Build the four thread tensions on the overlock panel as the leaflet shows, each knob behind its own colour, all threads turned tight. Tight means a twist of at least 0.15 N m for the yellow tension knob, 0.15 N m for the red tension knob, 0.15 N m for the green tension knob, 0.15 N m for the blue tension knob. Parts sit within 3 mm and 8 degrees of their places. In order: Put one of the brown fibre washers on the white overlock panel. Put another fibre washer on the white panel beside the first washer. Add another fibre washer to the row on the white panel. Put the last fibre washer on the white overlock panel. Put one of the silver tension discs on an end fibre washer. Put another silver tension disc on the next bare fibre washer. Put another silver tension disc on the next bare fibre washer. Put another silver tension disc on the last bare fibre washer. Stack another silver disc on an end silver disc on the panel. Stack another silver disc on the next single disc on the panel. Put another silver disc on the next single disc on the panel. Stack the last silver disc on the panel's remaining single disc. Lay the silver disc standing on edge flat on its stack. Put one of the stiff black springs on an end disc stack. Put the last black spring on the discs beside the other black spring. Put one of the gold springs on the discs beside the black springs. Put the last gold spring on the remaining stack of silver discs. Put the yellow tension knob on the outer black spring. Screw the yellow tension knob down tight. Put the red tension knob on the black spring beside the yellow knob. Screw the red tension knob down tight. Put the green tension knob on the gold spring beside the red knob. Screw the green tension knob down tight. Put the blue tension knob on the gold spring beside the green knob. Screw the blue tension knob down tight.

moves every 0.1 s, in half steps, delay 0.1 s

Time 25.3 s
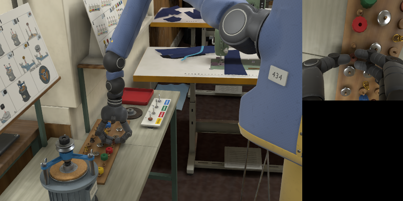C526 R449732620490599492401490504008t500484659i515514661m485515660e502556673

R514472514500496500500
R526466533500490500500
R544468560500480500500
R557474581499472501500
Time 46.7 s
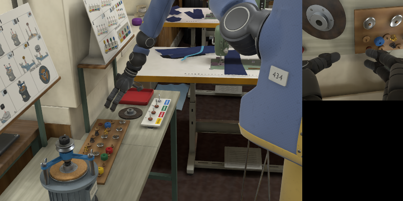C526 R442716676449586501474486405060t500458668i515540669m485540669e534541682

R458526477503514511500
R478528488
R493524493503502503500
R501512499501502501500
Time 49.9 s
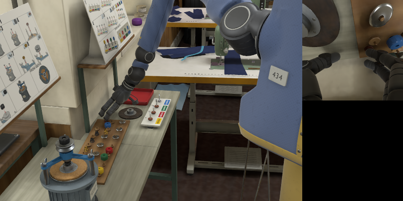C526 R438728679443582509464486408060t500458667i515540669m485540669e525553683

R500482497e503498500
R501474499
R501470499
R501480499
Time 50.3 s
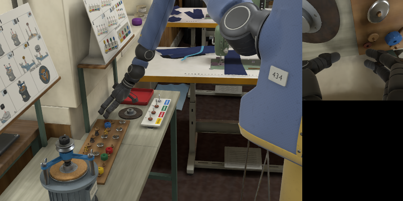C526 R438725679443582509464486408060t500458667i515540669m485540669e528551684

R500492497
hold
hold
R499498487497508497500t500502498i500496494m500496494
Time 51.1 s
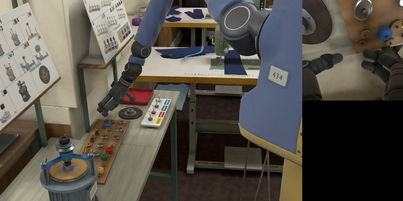C526 R437724675449586511452482414038t500469659i515529661m485529660e528550683

R493504476489522489500t500502500i500495500m500495500
R495504477493514493500t500502500i500495500m500495500
R495502480497506497500t500503500i500495500m500495500
R497498489499502499500i500500499m500500499
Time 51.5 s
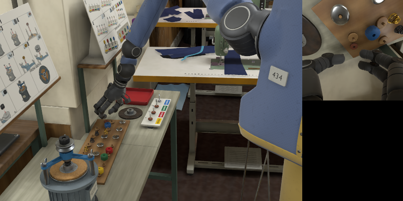C526 R436725671456589511440480423030t500471658i515524660m485524660e526551683

Rt500504499i500500499m500500499
Rt500503500i500499500m500499500
R501498499t500505501
Rt500501500i500499500m500499500
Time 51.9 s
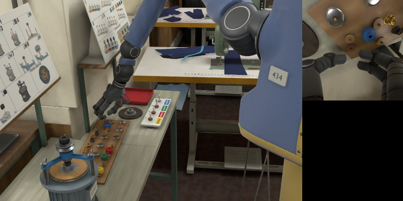C526 R435725670457590510439480423024t500475658i515522660m485521660e525552683

Rt500502500i500499500m500499500
Ri500499500m500499500
R504496499
Ri500499500m500499500
hold
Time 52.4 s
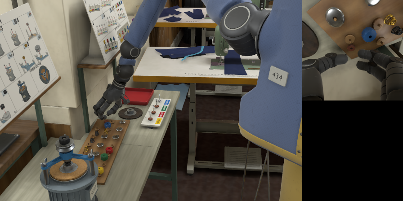C526 R435725669457590510439480423020t500478658i515520660m485520660e525552683

hold
R499510499
R499522499
R499520499
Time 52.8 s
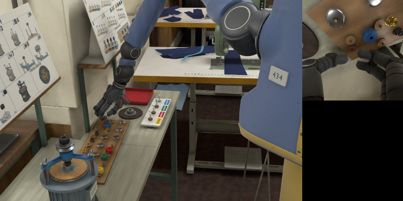C526 R435728670457590510439480423019t500478658i515520660m485520660e523553682

R500514497
R501510499
R501506499
R501504499
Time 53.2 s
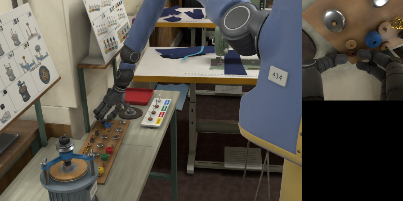C526 R435731670457590510439480423019t500478658i515520660m485520660e521555682

R501502499
Rm500501501
Rt500500501
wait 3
Rt500503501i500496501m500495500
Rt500504501
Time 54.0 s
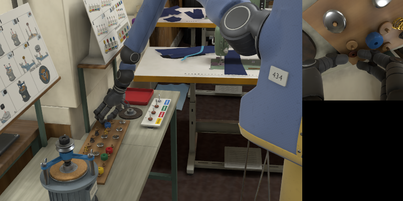C526 R435732670457590511439480423018t500479658i515520660m485520660e521556682

Ri500495500m500494499
Rt500504500i500495500m500494500
Rt500499500i500499500m500495500
Rm500495500
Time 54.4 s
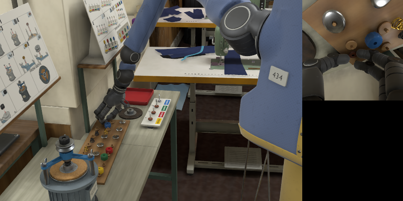C526 R435731670457590510439480423011t500482659i515518661m485512660e521556682

Rt500499499m500495500
Rt500502499i500498499m500500499
Rt500504499i500497499m500500499
Rm500500499
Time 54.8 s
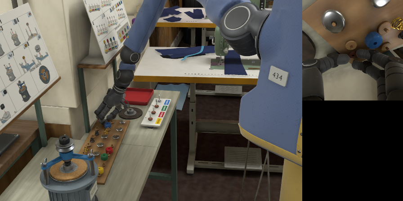C526 R435731670457590510439480423009t500481659i515517660m485509660e521556682

hold
Ri500496499
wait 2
R500496497
R500490497
R500484500
R504480501t500502499
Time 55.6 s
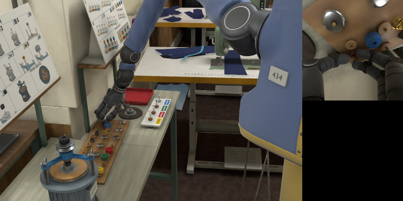C526 R435730669457590510439480423009t500483659i515518661m485509659e522555682

R518472510500498500500e521488505
R538466525500496500500
R564468543500492500500
R584474558500488500500
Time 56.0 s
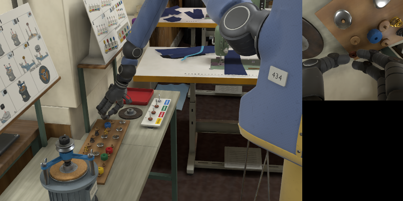C526 R439726672457590510440480422009t500482659i515518661m485509659e527550683

R592478564500486500500e552468505
R595480566500484500500e555472505
R595480566500482500500
R594480565499480499500
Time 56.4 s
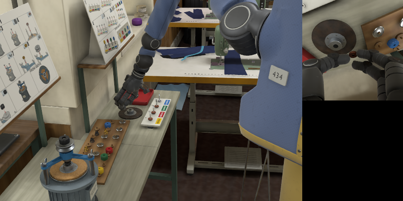C526 R458721686456590506449481417008t500482659i515518661m485509659e540541683

R594478565499482499500
R592478566500482500500
R590478563500484500500
R583480556499486501500
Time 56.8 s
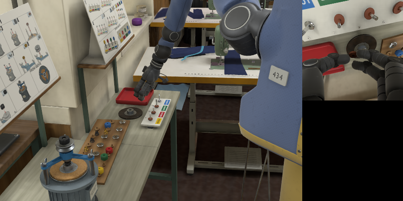C526 R480717701456590499461481410008t500482659i515518661m485509659e551534682

R571484550500490500500
R557492539500494500500
R538502525500496500500
R521512513
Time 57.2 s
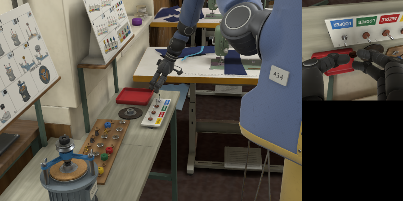C526 R496714712456590496469480407008t500482659i515518661m485509659e559532683

R507510504
hold
R500496497501500499500
hold
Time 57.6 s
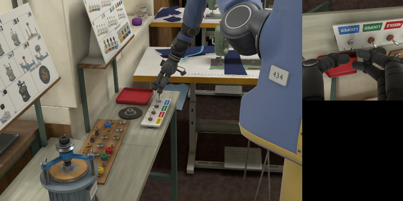C526 R498716714456590495470480407008t500482659i515518661m485509659e560534684

hold
R500500497
R499504499
R499506499
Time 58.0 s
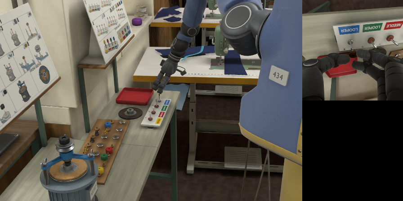C526 R499717714456590495470480407008t500482659i515518661m485509659e560535684

R500504497
R500504497
R500506497
R500508497
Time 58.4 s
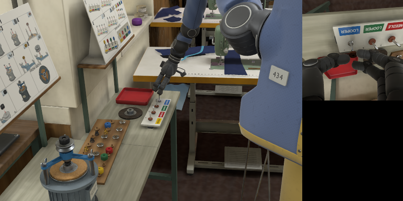C526 R498718714456590495470480407008t500482659i515518661m485509659e559536684

R500508497
R500514497
R500518497
R500520497
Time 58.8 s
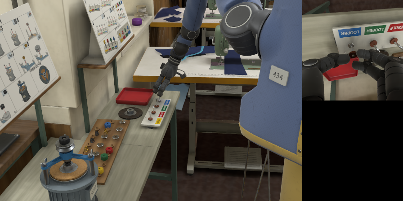C526 R499721714456590495470480407008t500482659i515518661m485509659e559538685

R500518497
R500518497
R500518497
R500512497
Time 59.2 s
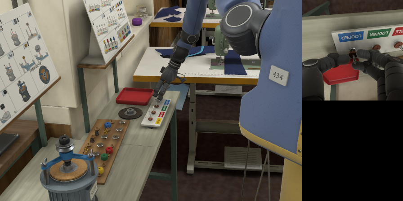C526 R498726714456590495470480407008t500482659i515518661m485509659e558543687

R500504497t500501499
R500500497t500501500i500499500
Rt500499500i500501500m500501500
Rt500498500i500503500m500503500
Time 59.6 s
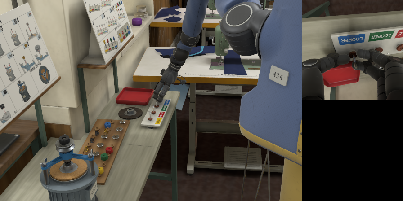C526 R498728714456590495470480407008t500482659i515518661m485509659e558545688

Rt500496500i500504500m500504500
Rt500496500i500504500m500510501
Ri500501500
hold
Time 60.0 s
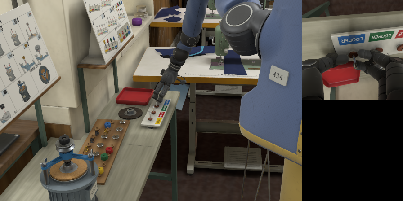C526 R498728714456590495470480407018t500478659i515521661m485516660e557545688

Ri500499499m500503500
hold
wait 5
R497496497
hold
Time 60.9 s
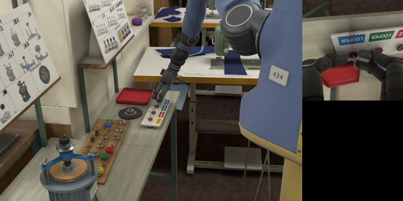C526 R498728714456590495470480407020t500478659i515521660m485520660e557545688

R500496497
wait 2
R500482497
R500464497
R500446497
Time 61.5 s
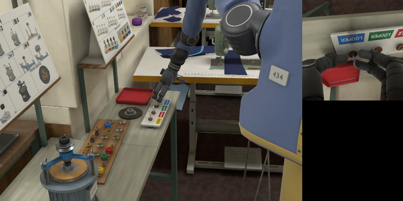C526 R498726714456590495469480407020t500478659i515521660m485520660e558541686

R497440491t500497500i500503500m500504500
R486450466499498499500
R474470433499498496500i500503500
R462488412500498492500
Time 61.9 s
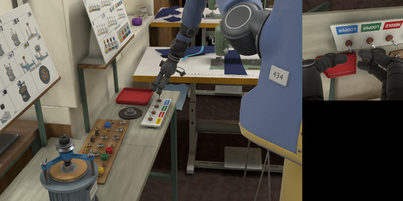C526 R497716711457590495470480407024t500476659i515522660m485523660e558533683

R456500398502496490500
R455504390502494490500
R456504389502494487500e439498486
R456502389500494486500
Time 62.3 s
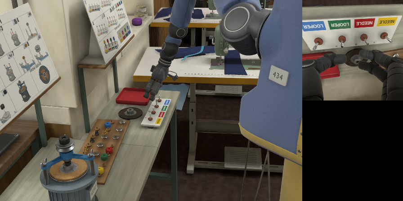C526 R488715690463593495471483406027t500475659i515524660m485524660e547528679

R456504389502494484500
R455504390503494486500
R455504388503492486500
R455504388503492483500e431526489
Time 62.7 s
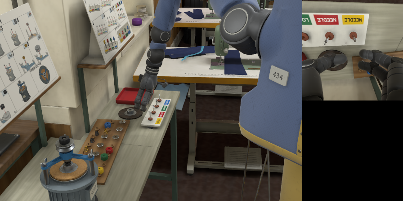C526 R478717666474596495473488404027t500475659i515524660m485524660e534527675

R452504390503492483500
R439504400503492486500
R426504410503494486500
R416504417503494486500
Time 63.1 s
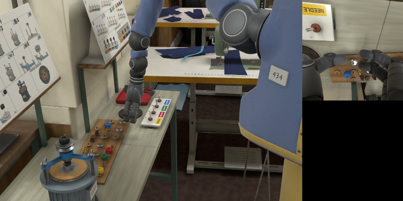C526 R467718643485599496478493403027t500475659i515524660m485524660e519532672

R412504421504494487500
R415502427506494489500
R420502430504494490500e436582495
R432502441502496493500
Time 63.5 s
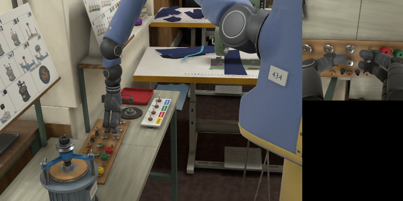C526 R446719624496600499483498401027t500475659i515524660m485524660e500550670

R445504453501498496500
R466512468503498497500
R483518483
R496510493
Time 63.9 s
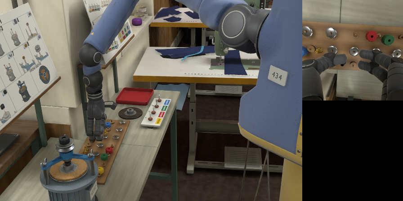C526 R435722615501600500485500401027t500475659i515524660m485524660e493561669

hold
R503496500
hold
hold
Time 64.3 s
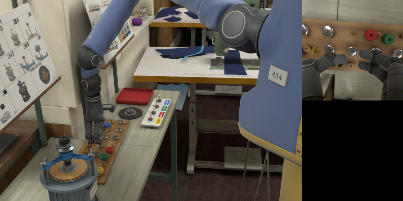C526 R435723614500600500485500401027t500475659i515524660m485524660e492561669

hold
hold
R504496501
R506496503
hold
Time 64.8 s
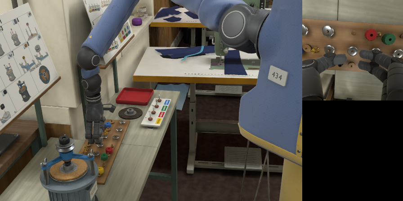C526 R435723614500600500485500401027t500475659i515524660m485524660e493561669

hold
hold
R504508499
R506518497
R504522499
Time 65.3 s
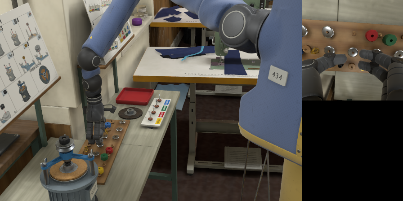C526 R435725614500600500485500401027t500475659i515524660m485524660e492561669

R503520500
R503516500
R504512499
R504506499
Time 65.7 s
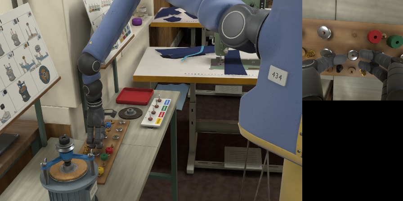C526 R435730614500600500485500401027t500475659i515524660m485524660e490565668

R503502500
hold
Rt500507500i500495500m500495500
hold
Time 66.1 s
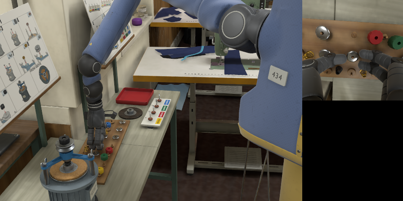C526 R435731614500600500485500401025t500476659i515523660m485523660e490565668

Ri500495500m500495500
Rt500499499i500499500m500495500
Rm500495500
Rt500501498i500498498m500499499
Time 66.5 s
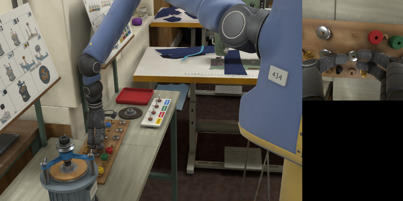C526 R435730614500600500485500401020t500477659i515521661m485518661e490565668

Rt500503498i500498498
Rt500503499i500498499
hold
Rm500499500
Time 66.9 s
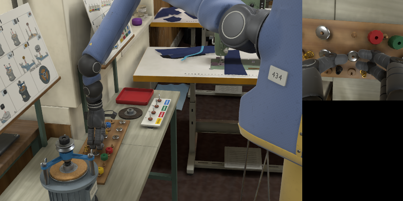C526 R435731614500600500485500401020t500478659i515522660m485518660e490565668

Ri500497499
hold
hold
hold
R503492500
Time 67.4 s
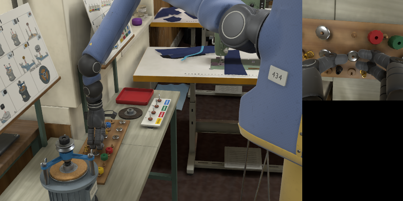C526 R435731614500600500485500401020t500478659i515521660m485518660e490565668

R503484500t500503499
R503476497
R506472500m500499499
R520468509500498500500
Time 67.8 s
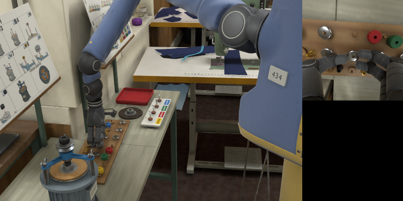C526 R435728614500600500485500401020t500478659i515522660m485518660e491564668

R536468520500496500500i500496499
R562474538500494500500
R584480552500490500500
R593482561499488499500
